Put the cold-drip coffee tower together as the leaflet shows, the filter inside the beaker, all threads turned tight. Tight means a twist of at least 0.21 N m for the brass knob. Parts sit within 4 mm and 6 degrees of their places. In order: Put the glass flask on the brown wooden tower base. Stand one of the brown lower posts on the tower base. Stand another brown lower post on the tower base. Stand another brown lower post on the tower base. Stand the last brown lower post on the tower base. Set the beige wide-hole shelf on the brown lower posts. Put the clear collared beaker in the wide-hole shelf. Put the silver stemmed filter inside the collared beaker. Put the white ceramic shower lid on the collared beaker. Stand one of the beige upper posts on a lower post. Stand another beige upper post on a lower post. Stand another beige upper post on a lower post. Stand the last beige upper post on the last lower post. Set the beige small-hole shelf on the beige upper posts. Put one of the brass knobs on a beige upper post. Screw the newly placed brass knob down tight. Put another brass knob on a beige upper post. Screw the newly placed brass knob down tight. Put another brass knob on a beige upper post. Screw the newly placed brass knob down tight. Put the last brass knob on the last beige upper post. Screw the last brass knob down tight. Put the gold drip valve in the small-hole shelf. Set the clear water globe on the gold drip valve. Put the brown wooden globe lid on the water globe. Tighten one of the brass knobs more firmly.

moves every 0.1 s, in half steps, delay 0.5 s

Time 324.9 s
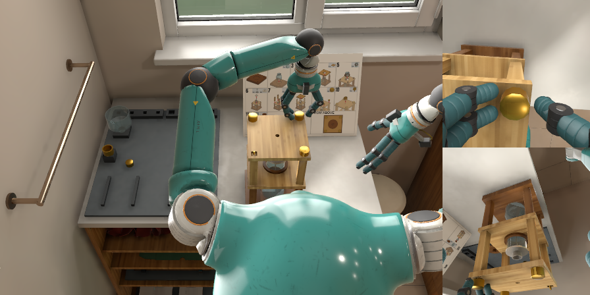C547 R588711444449584519465500406126t500425646i512574647m488574647e674688390 L548717484500600499599500512033t500525646i512476647m488476647e480668456

L498500499498380499500
L498500499500382500500
L498502499499380502500
L498500499500380500500
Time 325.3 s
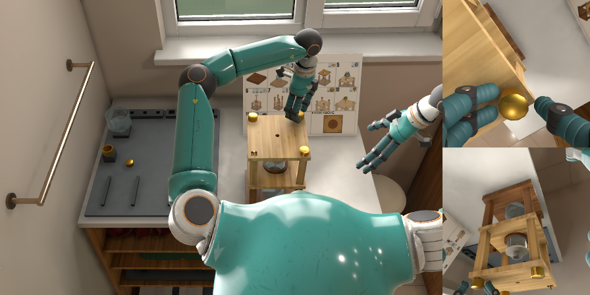C547 R588711444449584519465500406126t500425646i512574647m488574647e674688390 L548717485501600499553500585033t500525646i512476647m488476647e479665455

L499500497500382500500
L499500497500382500500
L499500497498380499500
L501500498500388500500e508472486
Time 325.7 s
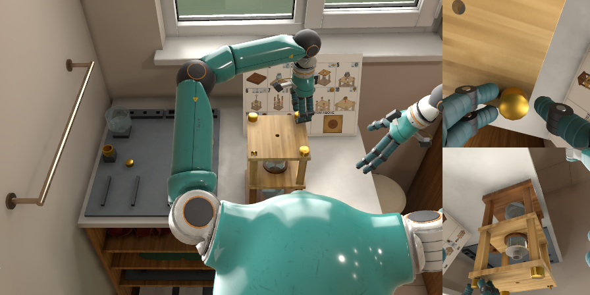C547 R588711444449584519465500406126t500425646i512574647m488574647e674688390 L547717484501600500466500594033t500525646i512476647m488476647e479661454

L501500498500430500500
L501500498500474500500
hold
hold
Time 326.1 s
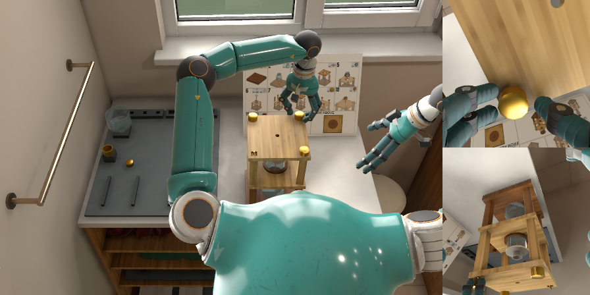C547 R588711444449584519465500406126t500425646i512574647m488574647e674688390 L547717484501600501406500533033t500525646i512476647m488476647e479656452

Lt500497500i500503500m500503500
L500498500t500496499i500503499
Lt500497500i500503500
Lt500495500i500505500m500505500
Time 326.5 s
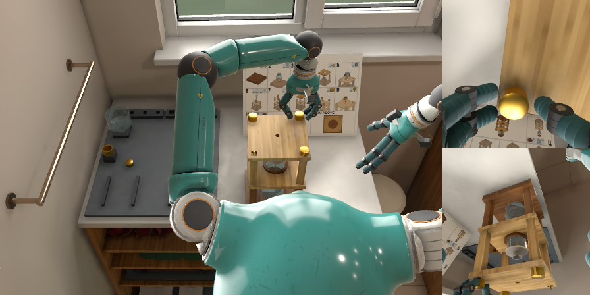C547 R588711444449584519465500406126t500425646i512574647m488574647e674688390 L547717484500600502400501490033t500525646i512476647m488476647e480652450

Lm500505500
Lt500495500i500505500m500505500
Lt500499500i500501500m500501500
L499500502t500494498i500504499m500504499
Lt500490496i500508497m500508497
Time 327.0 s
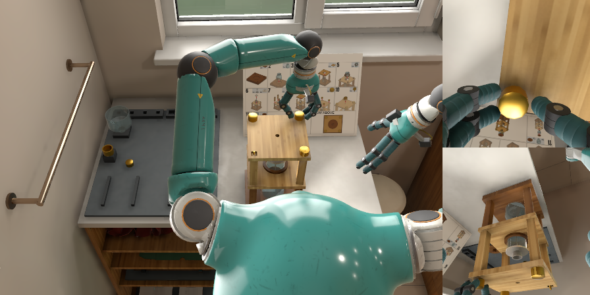C547 R588711444449584519465500406126t500425646i512574647m488574647e674688390 L547717484500600501400501491027t500522645i512478646m488478646e480652450

L500500500500508500500t500487495i500510496m500510496
L500500500500550500500i500510496
L499502502500594500500t500487495i500511496m500510497
L498502503500614500500
L500500504500618500500
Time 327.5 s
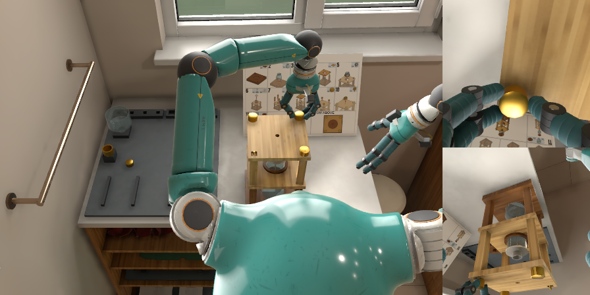C547 R588711444449584519465500406126t500425646i512574647m488574647e674688390 L547717484500600501400501491021t500519646i512481647m488481647e480652450

L501500503500618500500
L501500503500618500500
L501500503500620500500
L502500501502620501500
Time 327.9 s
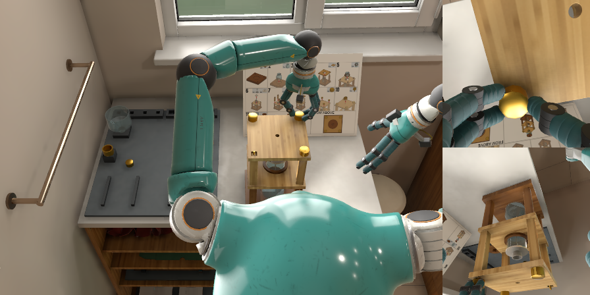C547 R588711444449584519465500406126t500425646i512574647m488574647e674688390 L547717484501600501407501537019t500518645i512482646m488482646e480655451

L502502501502618501500
L502500501500618500500
L502500501500618500500e502512504
L502500501500620500500
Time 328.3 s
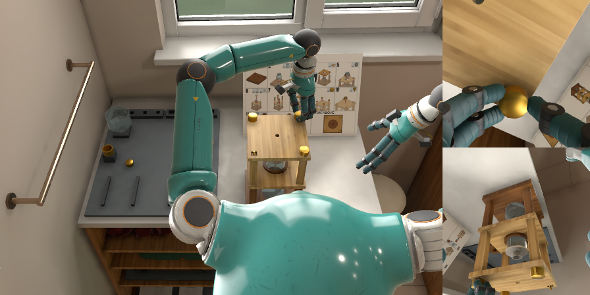C547 R588711444449584519465500406126t500425646i512574647m488574647e674688390 L547717484501600499470501595019t500518645i512482646m488482646e479660454

L503500499500620500500
L503502499500618500500
L500500500501618498500
L501500498500618500500
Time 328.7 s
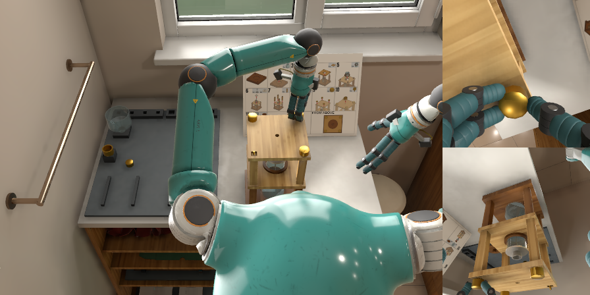C547 R588711444449584519465500406126t500425646i512574647m488574647e674688390 L548717485501600499555501584019t500518645i512482646m488482646e479665455

L501500498500618500500
L501500498500620500500
L498502499500620500500
L498500499500618500500
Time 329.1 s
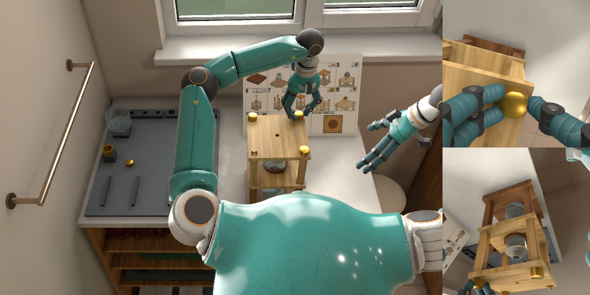C547 R588711444449584519465500406126t500425646i512574647m488574647e674688390 L548717484499600499600501509019t500518645i512482646m488482646e480668456

L498500499500618500500e497504501
L498500499500618500500
L498500499500618500500
L499502502500620500500
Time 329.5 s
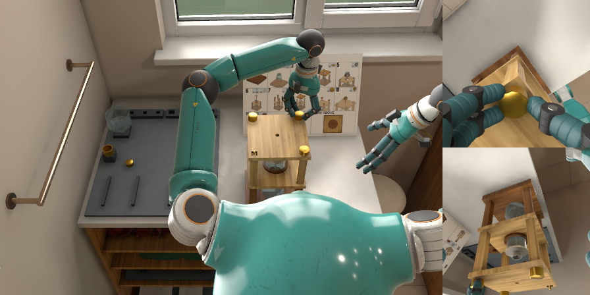C547 R588711444449584519465500406126t500425646i512574647m488574647e674688390 L548717484499600500570501429019t500518645i512482646m488482646e481671457

L499500502500620500500
L497500501500610500500
L500500500500570500500
L500498500500516500500t500491497i500508498m500507498
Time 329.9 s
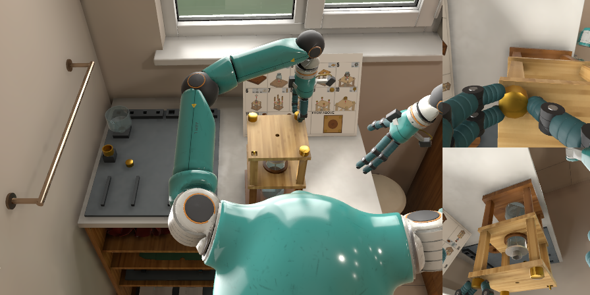C547 R588711444449584519465500406126t500425646i512574647m488574647e674688390 L548717483499600501489501401019t500518645i512482646m488482646e480673458

L500498500500454500500t500497499i500503499m500502499
L502498501500406500500t500501500i500499500m500499500
L503498499500384500500t500502500i500498500m500498500
L504500500500380500500t500503500i500496500m500497500
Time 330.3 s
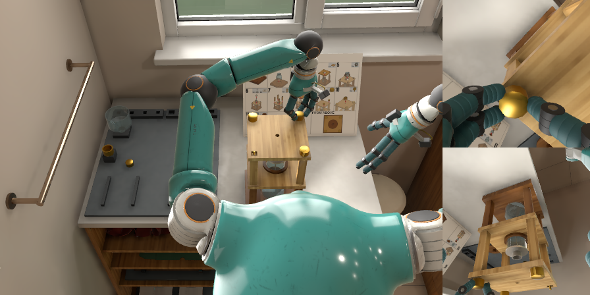C547 R588711444449584519465500406126t500425646i512574647m488574647e674688390 L547717484500600501420501440019t500518645i512482646m488482646e479675459

L503502502498380499500t500503500i500496500m500496500
L502502501498380499500t500505500i500496500m500496500e502484497
L501500503500382500500
L501498503500380500500m500498500
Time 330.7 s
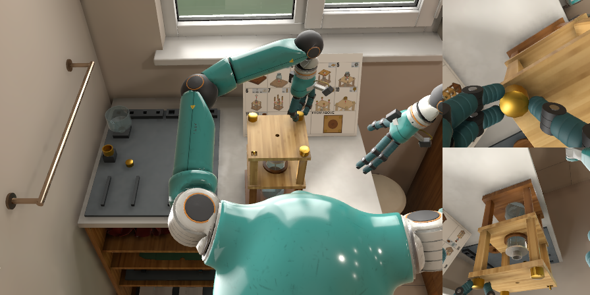C547 R588711444449584519465500406126t500425646i512574647m488574647e674688390 L548717484499600501451501413022t500520646i512481646m488481647e479675458

L502500501500380500500
L500500500500380500500
L499500502500380500500
L498500503500380500500
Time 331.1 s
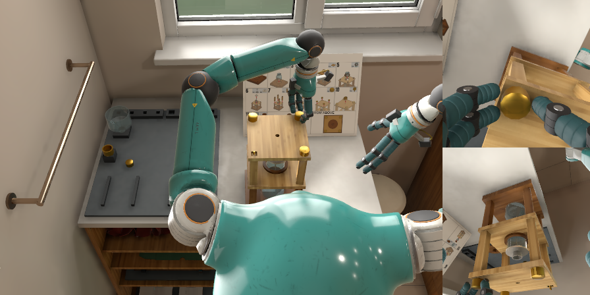C547 R588711444449584519465500406126t500425646i512574647m488574647e674688390 L548717484499600500538500408030t500524646i512477647m488477647e480672458

L499500502500380500500
L499500502500380500500
L497500501498382499500
L497500501498380499500
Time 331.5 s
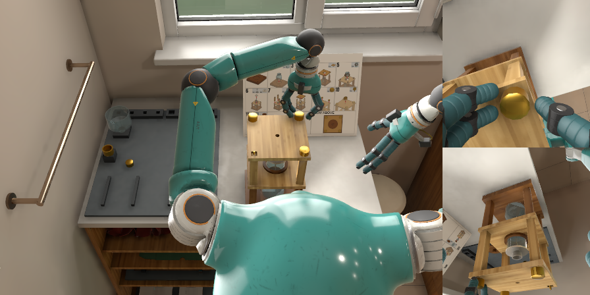C547 R588711444449584519465500406126t500425646i512574647m488574647e674688390 L548717484499600499596500472033t500526646i512476647m488476647e480670457

L497500501499380502500e498478492
L498500499499382502500
L498500499500382500500
L498500499500382500500
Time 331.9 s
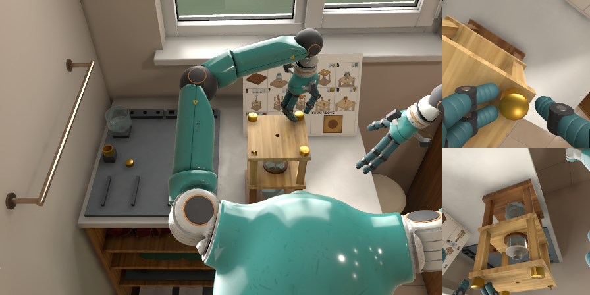C547 R588711444449584519465500406126t500425646i512574647m488574647e674688390 L548717485500600499581500558033t500526646i512476647m488476647e480667456

L498500499500380500500
L499500497500380500500
L499500497500380500500
L499500497500382500500
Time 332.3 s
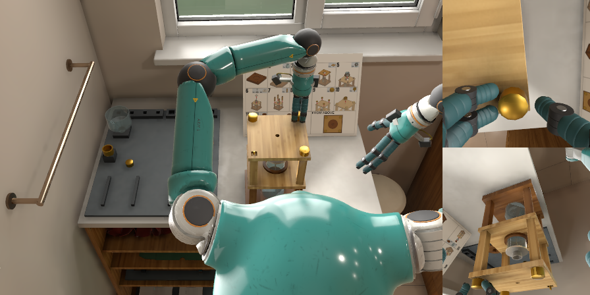C547 R588711444449584519465500406126t500425646i512574647m488574647e674688390 L548717485501600499506501600033t500526646i512476647m488476647e479663455

L499500497500380500500e508472486
L501500498500388500500
L501498498498430499500
hold
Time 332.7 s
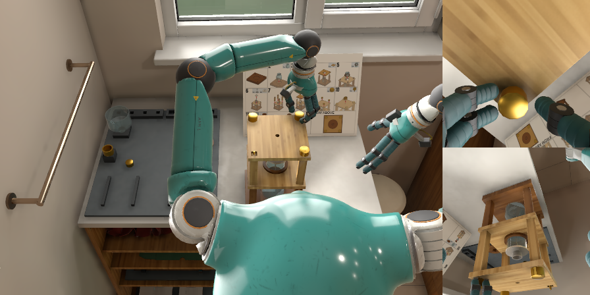C547 R588711444449584519465500406126t500425646i512574647m488574647e674688390 L547717484501600501426500567033t500526646i512476647m488476647e479659453

L499500502500496500500
hold
hold
L501500498t500497500i500502500m500503500
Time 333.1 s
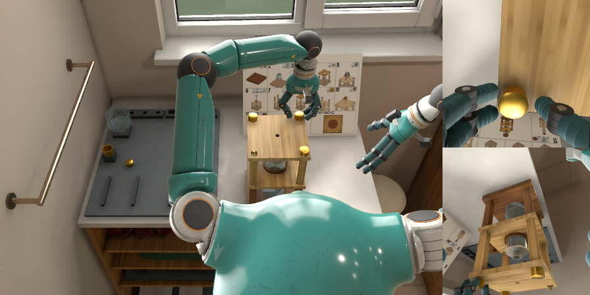C547 R588711444449584519465500406126t500425646i512574647m488574647e674688390 L547717484500600502400500491033t500526646i512476647m488476647e480653450

Lt500496499i500503499m500503499
Lt500497500i500502500m500502500
Lt500496499i500503499m500503499
Lt500498500i500502500m500502500
Lt500496500i500504500m500504500
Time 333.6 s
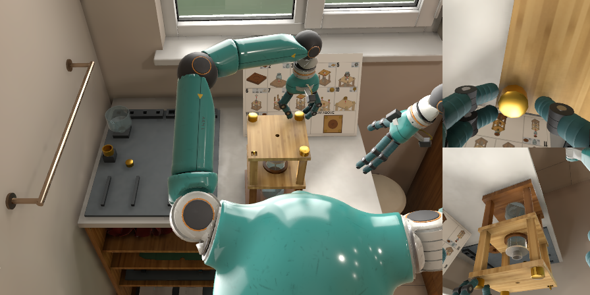C547 R588711444449584519465500406126t500425646i512574647m488574647e674688390 L547717484500600501401500486033t500526646i512476647m488476647e480653450

Lt500496501
Lt500496500i500504500m500501500
Lt500499500i500501500m500501500
Lt500494497i500504498m500505498
Lt500490495i500508497m500509497
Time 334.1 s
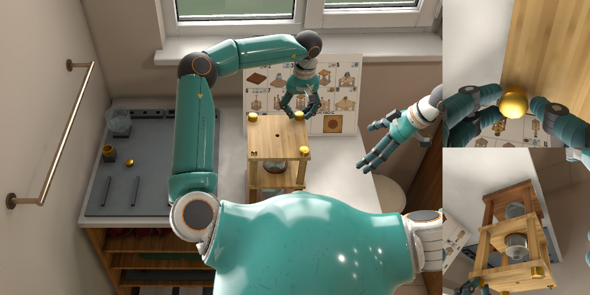C547 R588711444449584519465500406126t500425646i512574647m488574647e674688390 L547717484500600501401501486025t500521645i512479646m488479646e480653450

Lt500492497i500506498m500507498
L500500500500508500500t500492497i500506498m500507498
L500500500500550500500
L499502502500594500500
L501502503500614500500
L501502503500620500500t500491497i500507498m500508498
L501500503500620500500t500490497
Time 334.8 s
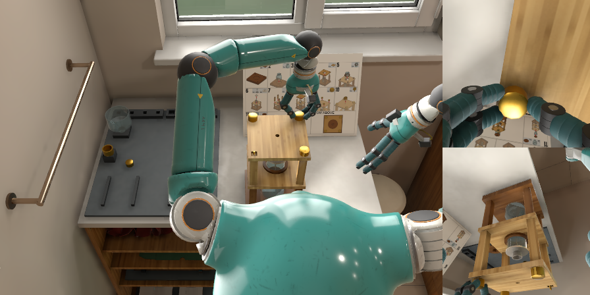C547 R588711444449584519465500406126t500425646i512574647m488574647e674688390 L547717484500600501401500486020t500518645i512481646m488481646e480653450

L501500503500620500500t500489496i500508498m500510497
L501502503500620500500i500509498
L502500501500620500500t500489496
L502500501501620498500e501514505
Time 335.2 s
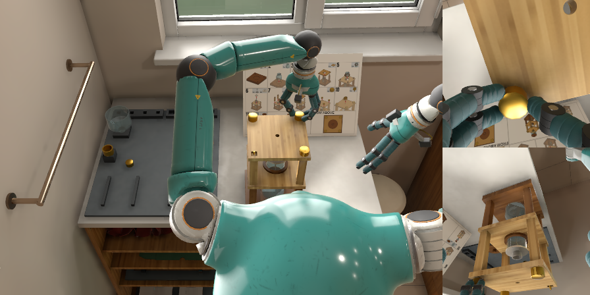C547 R588711444449584519465500406126t500425646i512574647m488574647e674688390 L547717484501600501409501542020t500518645i512482646m488481646e479657452

L502502501501618498500
L502502501502620501500
L503502499502620501500
L502502501500620500500
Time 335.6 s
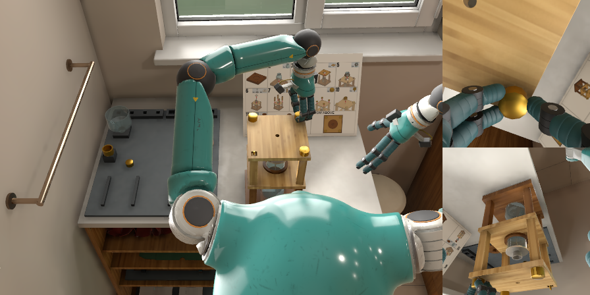C547 R588711444449584519465500406126t500425646i512574647m488574647e674688390 L548717484501600499477501597019t500518645i512482646m488481646e479662454

L500500500500620500500
L500500500500618500500
L501502498500620500500
L501502498500620500500
